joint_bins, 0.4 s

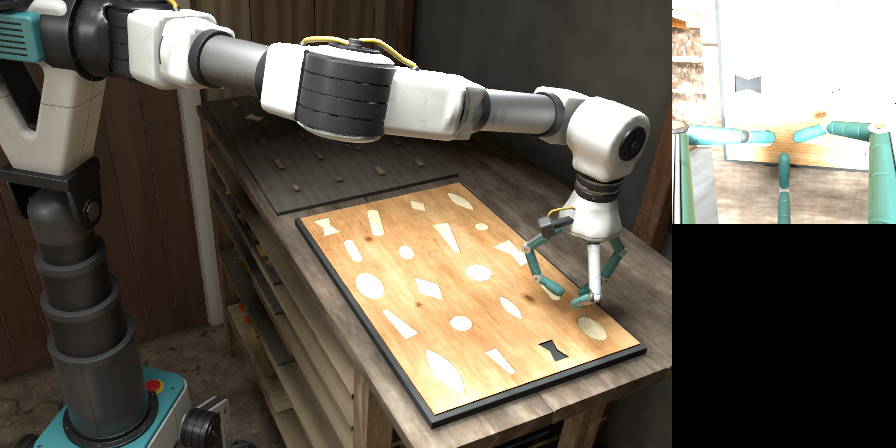R joints 81 121 -98 80 97 -74 -55, 40 -863 27, -4 -1 -100, 97 22 -4, 26, tips 0 -19 168, 17 10 168, -17 10 168. Torso joints 338. Base. Camera -826 -747 716, 80 23 -56, 28 -96 0

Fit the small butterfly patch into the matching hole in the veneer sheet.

123 128 138 189 115 127 193 33 128 129 128 128 127 128 129 127 128 129 128 128 128
